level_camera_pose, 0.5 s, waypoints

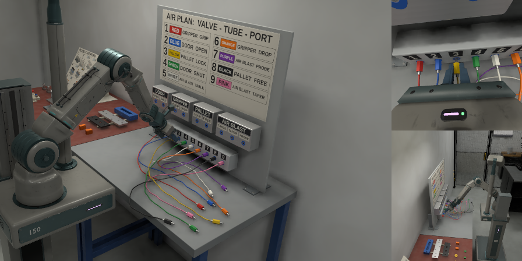R -42 743 1602, 50 73 46, 68 0 -73, 13. Base. Camera 1686, 3 40 92, 100 -8 0
R490686650550573546568500427013 B500500500

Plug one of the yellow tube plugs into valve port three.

R490686651551572546568499427000
